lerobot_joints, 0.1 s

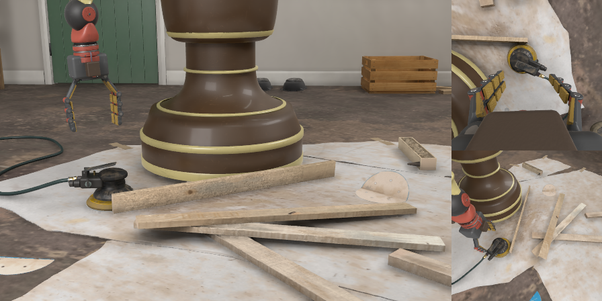R joints 35 82 17 78 8 7 -80, 438 -278 225, -4 4 -100, 61 -79 -6, 104. Torso joints 20. Camera 1802 227 505, -96 -11 -25, -12 99 -1
{"j1.pos": 34.9, "j2.pos": 81.6, "j3.pos": 16.6, "j4.pos": 78.1, "j5.pos": 7.5, "j6.pos": 6.5, "j7.pos": -79.9, "grip.pos": 79, "t1.pos": 20.1}

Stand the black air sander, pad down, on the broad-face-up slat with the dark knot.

{"j1.pos": 33.9, "j2.pos": 85.6, "j3.pos": 17.4, "j4.pos": 74.1, "j5.pos": 7.2, "j6.pos": 5.9, "j7.pos": -88.6, "grip.pos": 79, "t1.pos": 20.1}
